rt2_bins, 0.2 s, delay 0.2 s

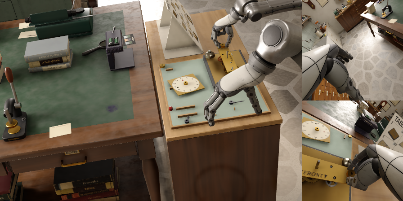R 471 -649 98, -1 1 -100, 95 -32 -1, 16, tips 16 34 134, 26 66 135, 6 66 135, -11 44 65. L 633 235 435, 0 0 -100, -100 0 0, 104, tips 9 10 133, 25 -112 135, 6 -113 135, -11 -113 131. Base. Camera 837 1111 1172, 0 -80 -60, -99 10 -13

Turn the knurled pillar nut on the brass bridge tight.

0 128 128 128 128 127 60 252 128 128 128 128 128 128 128 128 128 128 128 127 128 128 128 128 128 128 0 128 128 128 128 128 128 128 128 128 128 128 128 128 128 128
